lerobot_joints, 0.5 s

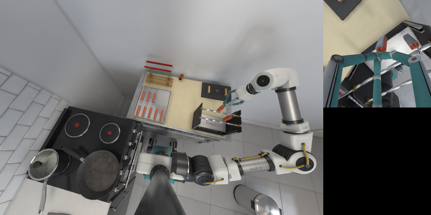R joints 140 72 -110 95 -70 108 8, 459 -377 247, 2 9 -100, -96 -29 -5, 0, tips 0 -5 199, 4 3 199, -5 3 199. Torso joints 274. Camera 121 -2 912, 36 6 -93, 14 -99 -1
{"j1.pos": 140.3, "j2.pos": 71.9, "j3.pos": -109.6, "j4.pos": 94.8, "j5.pos": -70.3, "j6.pos": 108.1, "j7.pos": 7.9, "grip.pos": 0, "thumb_x.pos": 0.0, "thumb_y.pos": -5.2, "thumb_z.pos": 199.2, "index_x.pos": 4.4, "index_y.pos": 3.3, "index_z.pos": 198.7, "middle_x.pos": -4.9, "middle_y.pos": 3.3, "middle_z.pos": 199.2, "t1.pos": 273.9}

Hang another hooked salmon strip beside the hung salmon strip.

{"j1.pos": 141.6, "j2.pos": 77.2, "j3.pos": -108.1, "j4.pos": 97.5, "j5.pos": -71.7, "j6.pos": 112.0, "j7.pos": 4.4, "grip.pos": 0, "thumb_x.pos": 0.0, "thumb_y.pos": -1.4, "thumb_z.pos": 198.0, "index_x.pos": 0.3, "index_y.pos": 0.5, "index_z.pos": 196.9, "middle_x.pos": -1.0, "middle_y.pos": -0.1, "middle_z.pos": 197.2, "t1.pos": 273.9}
